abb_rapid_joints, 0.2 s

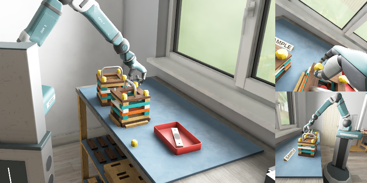R joints 58 27 112 10 17, 371 -451 177, 11 15 -98, 32 -94 -11, 17, tips 14 24 124, 16 67 125, 6 44 73. Torso joints 663. Base. Camera -1036 -507 714, 92 3 -38, 4 -100 3
MoveAbsJ [57.9,26.7,111.8,9.9,16.7], vmax, fine, tool0;
g_MoveTo 16.6;
Set_thumb [14.2,23.8,124.4];
Set_index [15.6,67.0,124.8];
Set_middle [6.1,43.8,73.3];
Set_torso [662.7];
Set_base [0.0,0.0,0.0];

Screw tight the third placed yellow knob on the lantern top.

MoveAbsJ [56.2,27.1,109.6,12.3,-11.1], vmax, fine, tool0;
g_MoveTo 12.3;
Set_thumb [15.2,29.8,124.4];
Set_index [15.6,63.0,125.8];
Set_middle [6.1,43.8,74.3];
